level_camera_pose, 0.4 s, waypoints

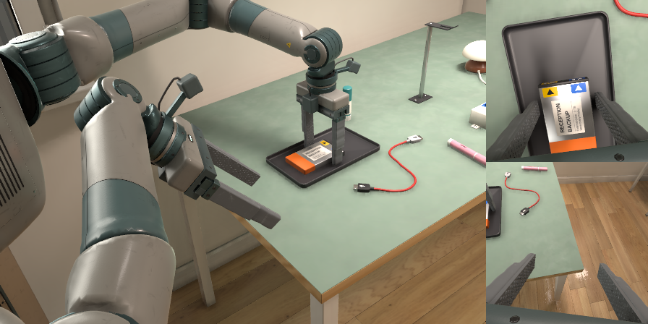R -16 422 536, 67 72 16, 24 0 -97, 100. L 138 587 908, 2 100 1, 55 0 -84, 89. Camera 606, -5 55 83, 100 10 0
R496606384567572516524500403100 L535647477502600501555500416089

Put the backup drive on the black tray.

L533633477
